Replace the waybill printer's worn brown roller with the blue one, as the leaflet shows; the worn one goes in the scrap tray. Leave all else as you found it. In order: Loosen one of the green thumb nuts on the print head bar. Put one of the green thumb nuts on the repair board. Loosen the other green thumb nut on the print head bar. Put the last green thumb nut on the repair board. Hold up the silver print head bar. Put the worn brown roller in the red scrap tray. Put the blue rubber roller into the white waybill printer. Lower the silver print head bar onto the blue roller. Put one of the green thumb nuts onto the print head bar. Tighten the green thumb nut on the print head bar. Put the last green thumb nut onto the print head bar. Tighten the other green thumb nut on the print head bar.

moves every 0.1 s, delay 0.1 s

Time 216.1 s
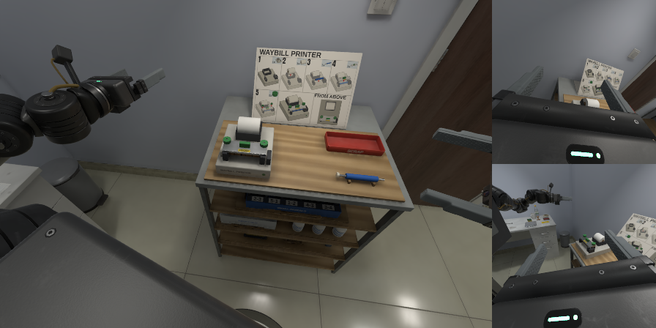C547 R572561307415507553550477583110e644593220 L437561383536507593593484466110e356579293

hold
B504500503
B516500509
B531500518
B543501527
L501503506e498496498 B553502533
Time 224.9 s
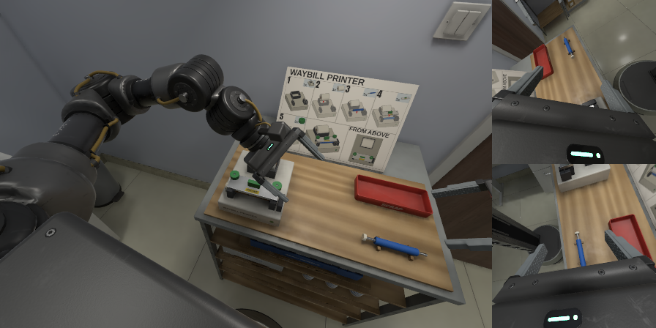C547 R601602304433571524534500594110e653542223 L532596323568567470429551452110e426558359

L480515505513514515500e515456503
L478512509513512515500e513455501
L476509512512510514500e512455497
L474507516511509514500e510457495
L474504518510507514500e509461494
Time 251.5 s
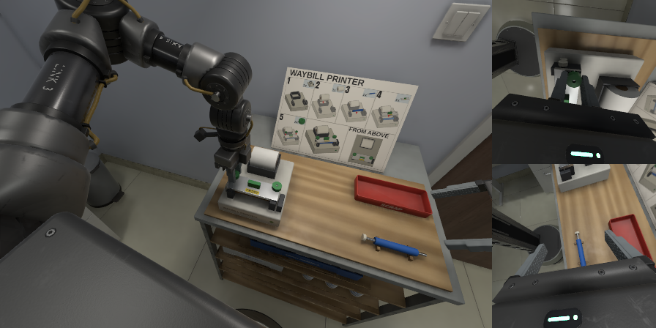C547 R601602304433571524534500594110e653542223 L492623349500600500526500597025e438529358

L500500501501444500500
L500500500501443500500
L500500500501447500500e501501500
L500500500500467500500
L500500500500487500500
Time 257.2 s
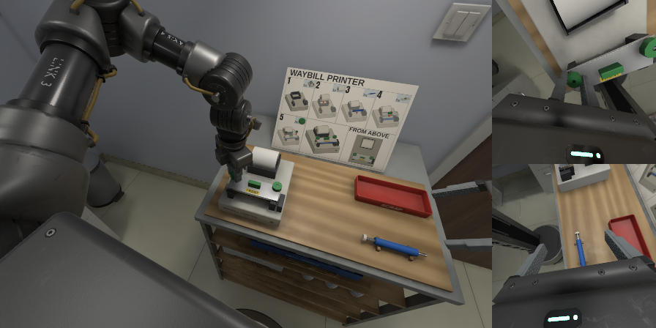C547 R601602304433571524534500594110e653542223 L493623349500600500570500429025e439525357

L500499501501443500500e500500500
L500499501501443500500
L500499501501443500500
L500499501501443500500
L500499501501443500500e499503501
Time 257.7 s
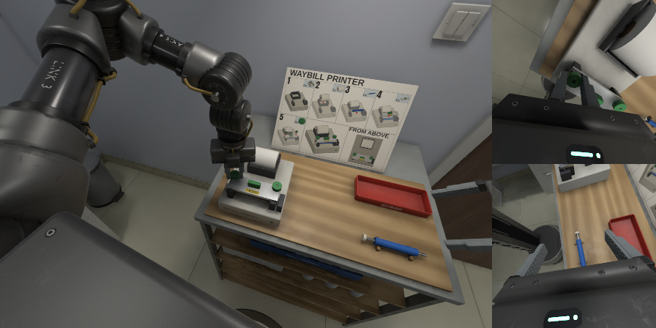C547 R601602304433571524534500594110e653542223 L492623349500600500599500515025e438526357

L500499501501444500500
L500500501500443500500e501501500
L500499501501443500500
L500499501501443500500
L500499501500443500500
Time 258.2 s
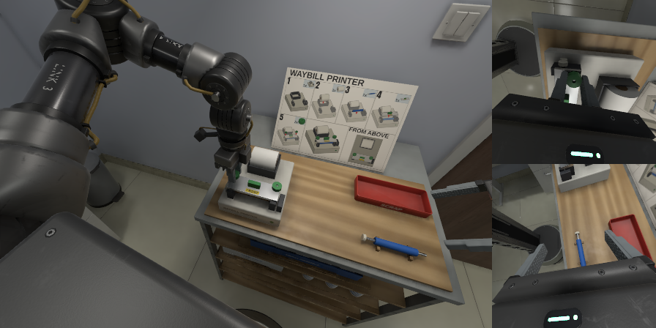C547 R601602304433571524534500594110e653542223 L493623349500600500536500593025e438528358

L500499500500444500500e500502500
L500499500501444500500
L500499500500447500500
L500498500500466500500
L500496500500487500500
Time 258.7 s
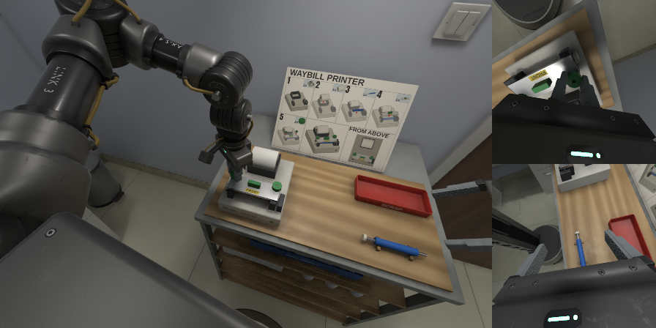C547 R601602304433571524534500594110e653542223 L493622349500600500439500579025e437530358

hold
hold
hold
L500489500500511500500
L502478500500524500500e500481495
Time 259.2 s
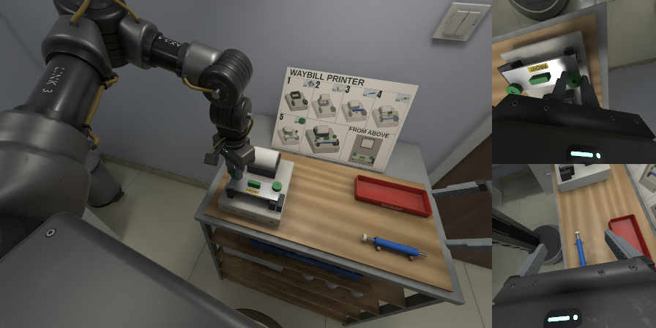C547 R601602304433571524534500594110e653542223 L493621349500600500430500572025e437529358

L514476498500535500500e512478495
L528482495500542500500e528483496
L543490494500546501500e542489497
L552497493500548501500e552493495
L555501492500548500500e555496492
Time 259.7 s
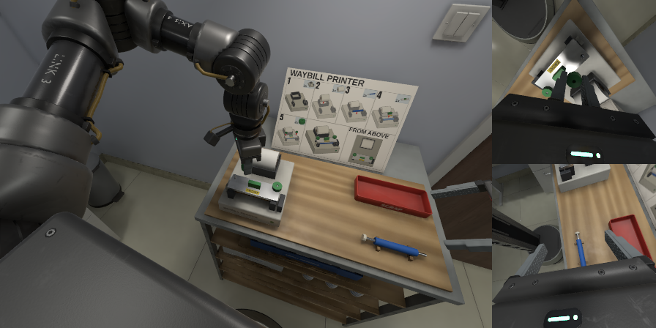C547 R601602304433571524534500594110e653542223 L506612347500600500497500600025e454521355

L555500492500549499500e553496489
L554499491500549499500e553495485
L554500491500549500500
L553502492500549500500
L552505493500549499500
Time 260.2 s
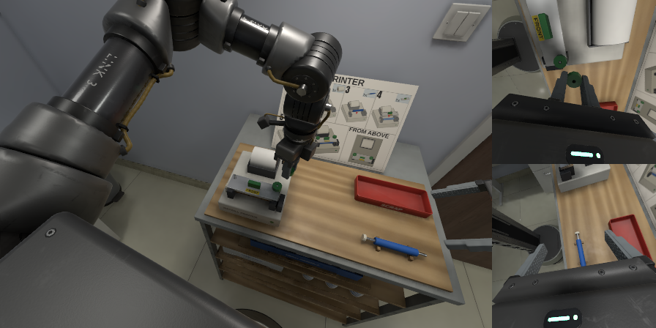C547 R601602304433571524534500594110e653542223 L533612343499600500570501571025e477519348

L545512494500548499500
L536522495500544499500e538509480
L525536497501535499500
L515546499501527499500
L506550500500522499500e513537502
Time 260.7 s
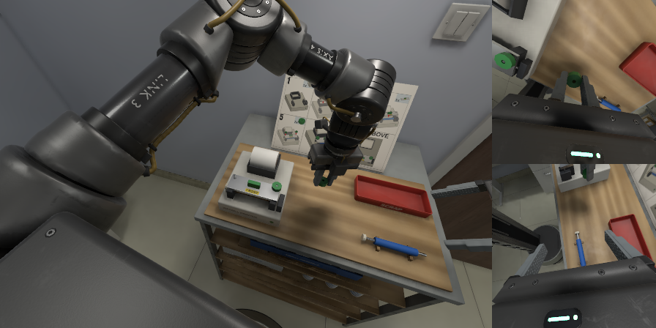C547 R601602304433571524534500594110e653542223 L555624339499600500600501493025e501527337

L500549501500518499500e507539505
L498538500500512500500e503535505
L498526500500508500500e502527503
L499517500e500516502
L499514500e500511501
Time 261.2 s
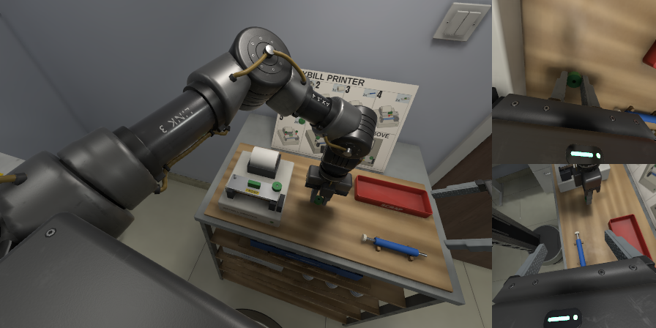C547 R601602304433571524534500594110e653542222 L556643339500600500595500468025e503541338

L499508500e500507501
L500502500
hold
hold
L500501500500500500510
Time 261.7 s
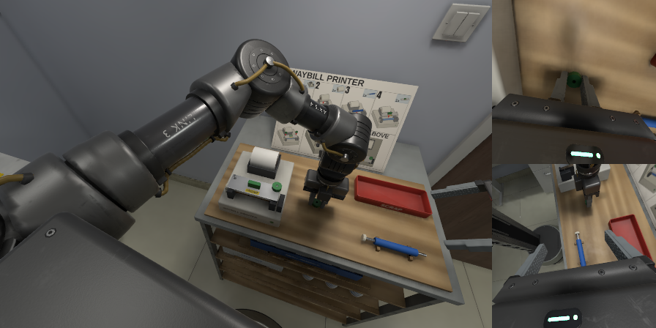C547 R601602304433571524534500594110e653542223 L556647339500600500595500468025e504545339

L500501500500500500509
hold
hold
L499498500500502500500
L499489500500511500500
